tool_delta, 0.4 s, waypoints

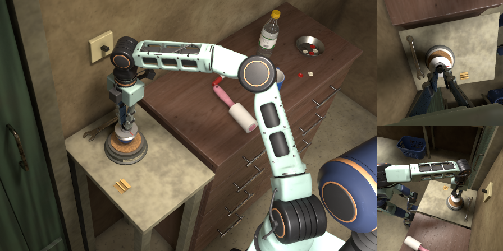R -80 1119 896, 0 100 -1, 76 -1 -65, 16. Camera 2141, 8 78 62, 99 -10 0

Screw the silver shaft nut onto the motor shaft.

R501500500500501602491
